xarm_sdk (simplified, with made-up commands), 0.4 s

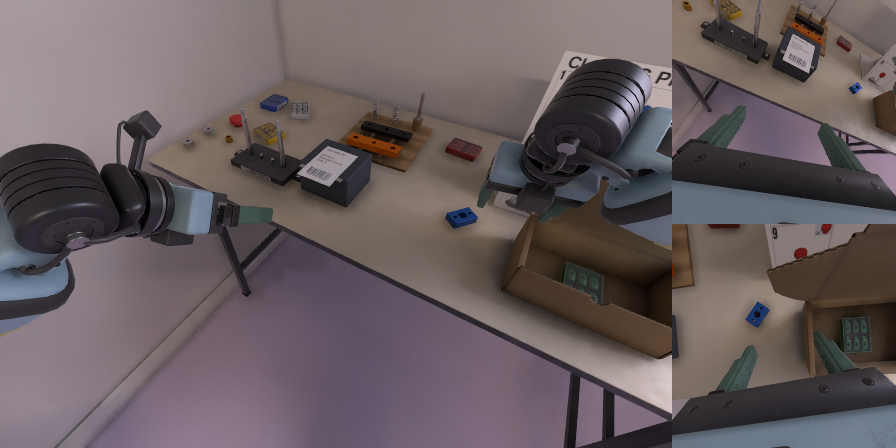R 582 -261 129, 37 -17 -92, -37 -93 2, 79. L 546 161 146, 64 -40 -66, -38 -91 17, 101. Base. Camera 223 2 463, 68 2 -73, 3 -100 0
right.set_servo_cartesian([582.4, -260.7, 128.8, 178.6, -23.7, -21.1])
right.set_gripper_position(609)
left.set_servo_cartesian([546.5, 160.7, 146.1, 165.1, -47.2, -11.8])
left.set_gripper_position(780)
base.move(0.0, 0.0, 0.0)

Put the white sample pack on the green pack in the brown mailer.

right.set_servo_cartesian([656.4, -197.2, 136.8, 178.4, -26.8, -15.0])
right.set_gripper_position(632)
left.set_servo_cartesian([546.5, 160.8, 145.7, 165.0, -47.2, -11.8])
base.move(-0.1, -0.1, 0.0)
